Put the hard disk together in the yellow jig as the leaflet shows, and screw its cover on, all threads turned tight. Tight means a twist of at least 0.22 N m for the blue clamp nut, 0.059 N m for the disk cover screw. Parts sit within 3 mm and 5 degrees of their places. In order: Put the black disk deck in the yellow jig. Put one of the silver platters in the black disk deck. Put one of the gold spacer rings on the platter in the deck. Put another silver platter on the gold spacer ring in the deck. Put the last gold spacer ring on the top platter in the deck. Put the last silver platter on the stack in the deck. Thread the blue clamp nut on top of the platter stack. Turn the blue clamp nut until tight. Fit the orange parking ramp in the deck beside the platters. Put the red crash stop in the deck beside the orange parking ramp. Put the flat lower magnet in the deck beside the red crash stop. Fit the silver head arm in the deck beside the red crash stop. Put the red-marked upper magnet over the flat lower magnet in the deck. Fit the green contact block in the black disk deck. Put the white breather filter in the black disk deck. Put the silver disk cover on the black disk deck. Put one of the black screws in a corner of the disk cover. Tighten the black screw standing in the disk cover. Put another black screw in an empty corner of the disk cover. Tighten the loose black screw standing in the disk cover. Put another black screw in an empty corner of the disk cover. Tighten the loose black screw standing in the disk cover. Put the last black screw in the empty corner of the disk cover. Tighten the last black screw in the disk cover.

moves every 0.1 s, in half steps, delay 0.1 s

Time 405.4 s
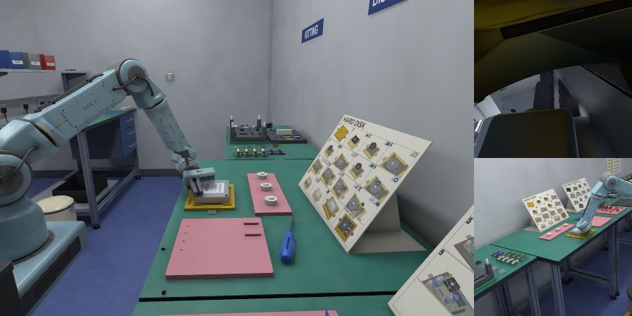C517 R472583447535532412593499537006e421498463

hold
R501502494
R497502497
R497502501
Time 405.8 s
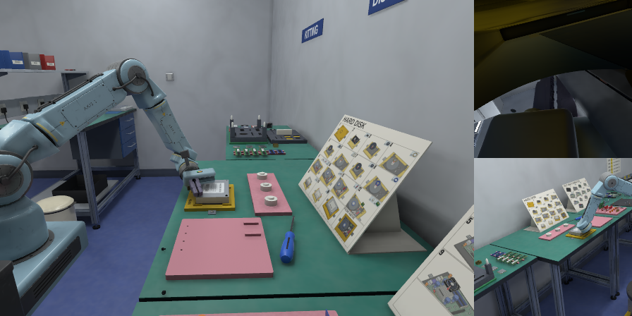C517 R472583446535532412593499537000e421498463

hold
hold
R499502502
hold
hold
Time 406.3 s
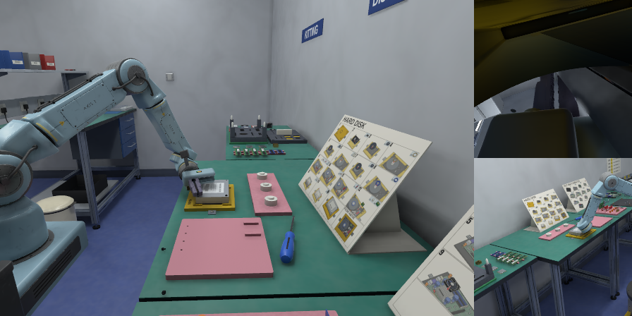C517 R472583446535531412593499537005e421497463

R499502506
R498502505
R496502505
R496502505
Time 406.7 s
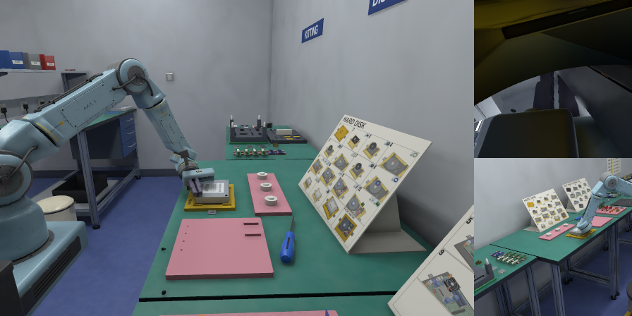C517 R472583446535531412593499537005e421498463

hold
R498502505
R500502504
R502502505
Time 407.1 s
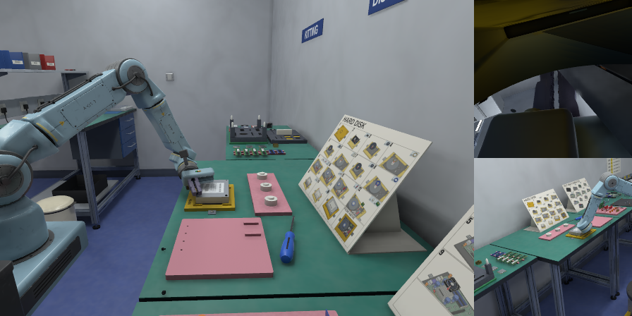C517 R471583447535532412593499537005e420498463

hold
R504502502
R505502502
R506502501
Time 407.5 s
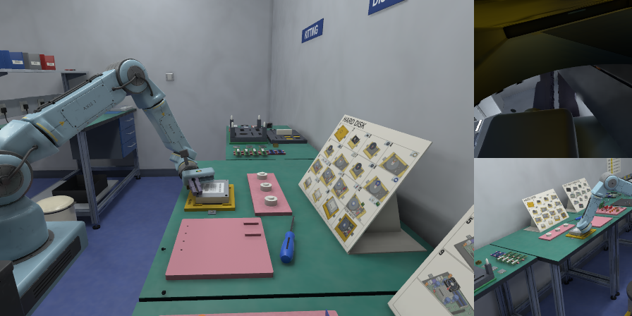C517 R472583447535532412593499537005e420498463

R506502501
R505502498
hold
R503502497
